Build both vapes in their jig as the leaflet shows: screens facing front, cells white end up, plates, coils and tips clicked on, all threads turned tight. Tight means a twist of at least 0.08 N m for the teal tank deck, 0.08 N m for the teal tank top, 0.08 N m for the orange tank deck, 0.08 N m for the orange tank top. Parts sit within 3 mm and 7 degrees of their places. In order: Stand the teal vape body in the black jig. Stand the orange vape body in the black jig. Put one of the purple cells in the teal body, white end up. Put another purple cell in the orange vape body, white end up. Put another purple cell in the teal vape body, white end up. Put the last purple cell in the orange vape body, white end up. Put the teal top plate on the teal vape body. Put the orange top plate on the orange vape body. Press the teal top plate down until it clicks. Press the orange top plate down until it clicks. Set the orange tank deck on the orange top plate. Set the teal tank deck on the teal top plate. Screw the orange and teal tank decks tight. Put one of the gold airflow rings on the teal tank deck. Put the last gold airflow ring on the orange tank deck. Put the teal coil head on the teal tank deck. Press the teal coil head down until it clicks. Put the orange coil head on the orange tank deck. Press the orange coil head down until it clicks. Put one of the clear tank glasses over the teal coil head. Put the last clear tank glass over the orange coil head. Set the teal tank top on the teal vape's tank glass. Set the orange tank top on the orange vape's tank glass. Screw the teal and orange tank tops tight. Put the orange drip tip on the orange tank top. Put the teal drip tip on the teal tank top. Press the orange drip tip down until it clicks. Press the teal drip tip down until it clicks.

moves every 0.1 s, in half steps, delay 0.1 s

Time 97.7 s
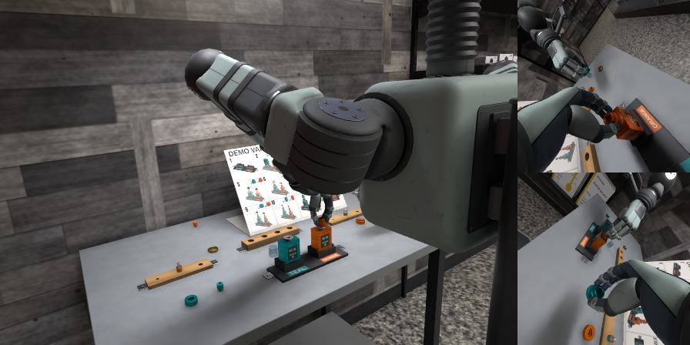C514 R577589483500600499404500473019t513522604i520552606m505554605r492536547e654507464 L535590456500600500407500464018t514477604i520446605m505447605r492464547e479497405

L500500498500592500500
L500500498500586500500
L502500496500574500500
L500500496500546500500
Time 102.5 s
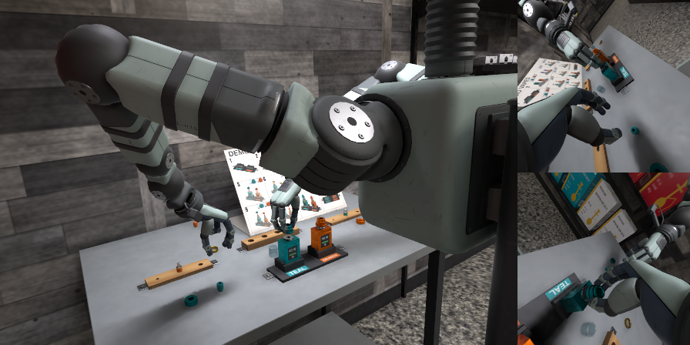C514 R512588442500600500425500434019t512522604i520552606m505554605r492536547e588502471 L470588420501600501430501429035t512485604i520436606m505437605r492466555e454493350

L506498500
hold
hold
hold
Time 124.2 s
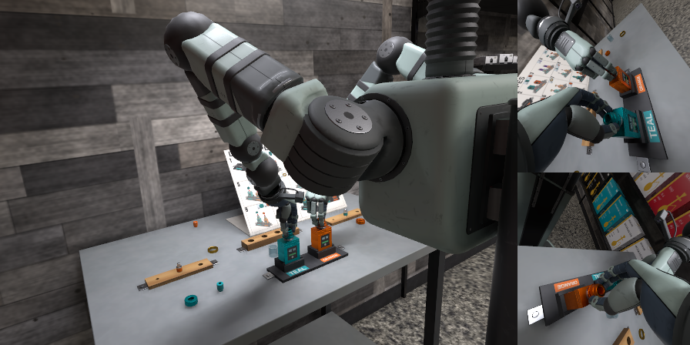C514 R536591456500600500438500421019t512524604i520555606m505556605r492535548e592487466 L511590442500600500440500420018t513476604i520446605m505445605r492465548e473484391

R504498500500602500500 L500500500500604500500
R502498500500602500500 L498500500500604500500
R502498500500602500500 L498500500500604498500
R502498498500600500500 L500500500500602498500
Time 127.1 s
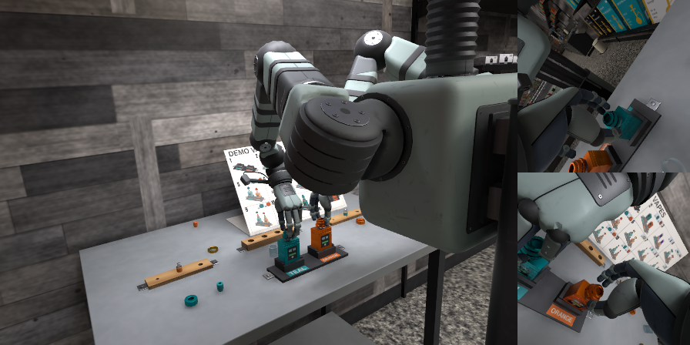C514 R536590456500600500464500593036t512515605i520564606m505564605r492534553e569486451 L511590442501600500463501593036t513485604i520437605m505436605r492466553e510492417

hold
R500500498 Lr500500501
Rr500500501
hold
R502500498500494500500 L500500498500496500500
R502500498500472502500 L500500498500474502500
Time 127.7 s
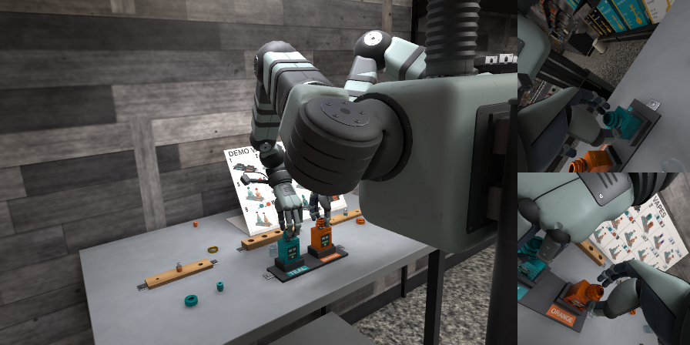C514 R536590456500600500463500593036t513515605i520564606m505564605r492534555e569486451 L511590442501600500463501593036t513485604i520437605m505436605r492466555e509492417

R502500498500450502500 L502498498500450502500
R502500500500436500500e570486542 L500498498500432500500
R502500500500428500500e576476530 L500498498500426500500
R502498498502424500500e579476526 L500498496500422500500
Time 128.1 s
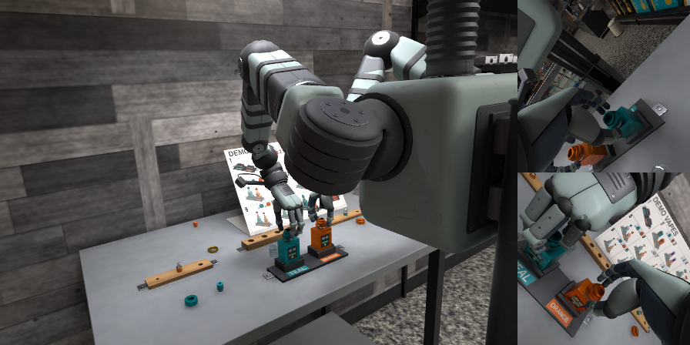C514 R536591456501600500427501568036t513515605i520564606m505564605r492534556e581483458 L511591442500600499426500568036t513485604i520437605m505436605r492466555e496491412

R500496498502422502500e575490528 L500498496502422500500
R500496498500420502500 L500498496502420500500
R500498500500412502500 L500498496500414500500
R502502500500404500500 L502498498500404500500
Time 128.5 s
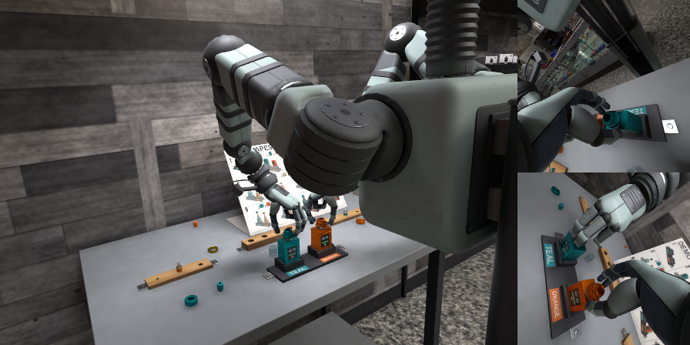C514 R536591456500600500401500517036t513515605i520564606m505564605r492534556e597483465 L511590442500600500401500514036t513485604i520437605m505436605r492466555e482489403

R500500500500398500500 L502498498500398500500
R500498498500396500500 L500498496500396500500
R498498496500396500500 L500498494500398502500
R500500498500396500500 L502498496500398502500
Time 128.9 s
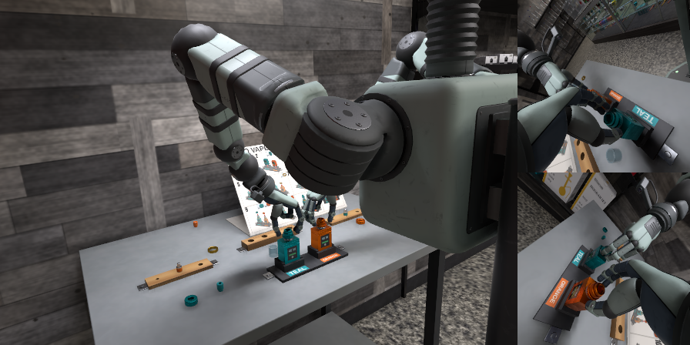C514 R536591456500600500416500446036t513515605i520564606m505564605r492534556e597487468 L511590441500600499418500443036t513485604i520437605m505436605r492466555e473485392

R500500498500396500500 L502500498502396502500
R502500498500398500500 L502500498502396502500
R502500498500406500500 L502498498502404502500e539486528
R502498498500418500500 L504498500500416502500e536498534
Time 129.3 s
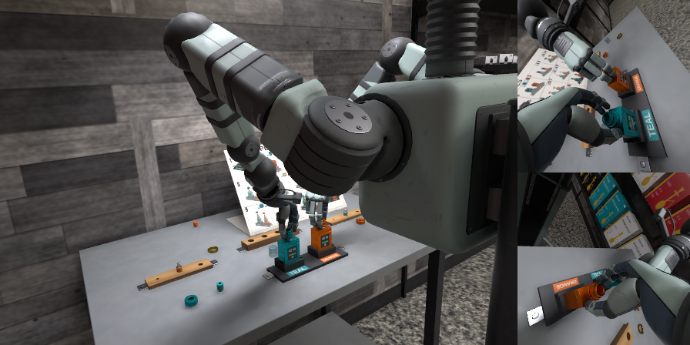C514 R536591456500600500474500403036t513515605i520564606m505564605r492534556e583490464 L511590441500600500477500403036t513485604i520437605m505436605r492466555e478481393

R502498498500424500500 L504498500500422500500e540508544
R500500498500426500500 L502498500500424500500e555514555
R500500496500426500500 L502498502502424502500e565522564
R502498496500426500500 L502498502502422502500e585522565
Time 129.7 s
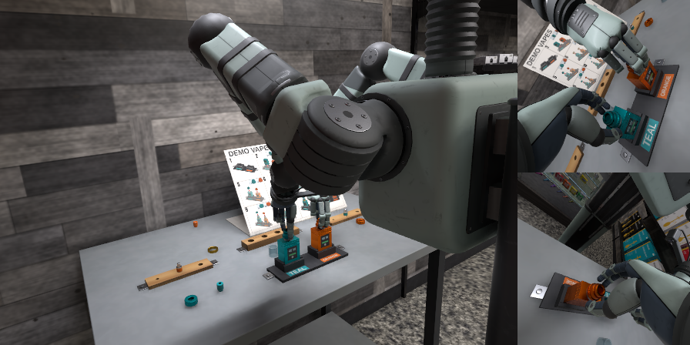C514 R536591456500600499528499404036t513515605i520564606m505564605r492534556e570492456 L512590441501600500531499405036t513485604i520437605m505436605r492466555e488484404

R502498498502424500500 L504498502500420502500
R502498498502432500500 L504498500500428502500
R500498498502460500500 L502498498500458502500
L500500498500486502500
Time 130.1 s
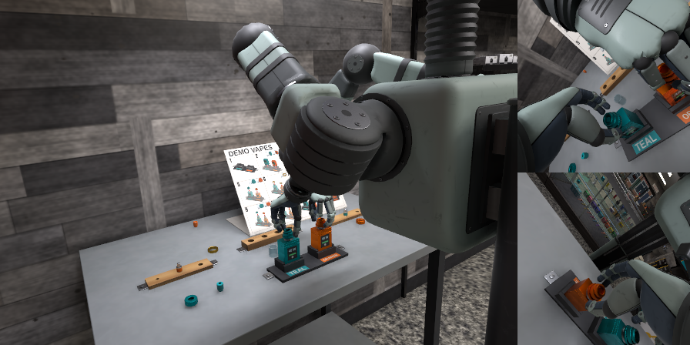C514 R536590456500600500566500425036t513515605i520564606m505564605r492534556e559493446 L512590442500600500569500428036t513485604i520437605m505436605r492466555e504485412

hold
hold
R502500498 L502500498500500500500
hold
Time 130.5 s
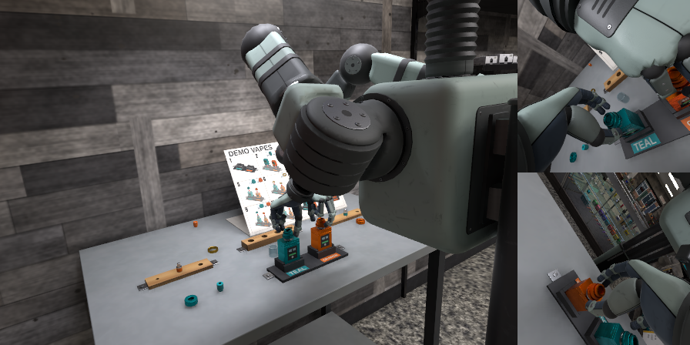C514 R535590457500600500567500426036t513515605i520564606m505564605r492534556e559493446 L512590442500600500571500429036t513485604i520437605m505436605r492466555e504485412

R504498496 L502498496
hold
hold
hold
